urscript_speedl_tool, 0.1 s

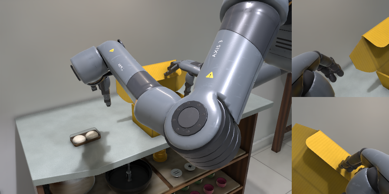R 110 356 909, -36 83 43, -53 -56 64, 96, tips 17 -13 122, 29 102 125, 6 108 124, -18 107 121. L -136 330 767, 9 93 35, 25 32 -91, 66, tips 17 -6 124, 27 -88 125, 6 -88 125, -13 -40 67. Base. Camera 522, -1 41 91, 100 2 0

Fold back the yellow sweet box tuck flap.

speedl(in_tool([0.000, 0.000, 0.000, 0.00, 0.00, 0.00]), a=5) # right
rq_move(0) # right
set_thumb([0.000, 0.000, 0.000]) # right
set_index([0.000, 0.000, 0.000]) # right
set_middle([0.000, 0.000, 0.000]) # right
set_ring([0.000, 0.000, 0.000]) # right
speedl(in_tool([0.000, 0.000, 0.000, 0.00, 0.00, 0.00]), a=5) # left
rq_move(78) # left
set_thumb([0.000, 0.000, 0.000]) # left
set_index([0.000, 0.000, 0.000]) # left
set_middle([0.000, 0.000, 0.000]) # left
set_ring([0.000, 0.000, 0.000]) # left
set_base([0.000, 0.000, 0.00])
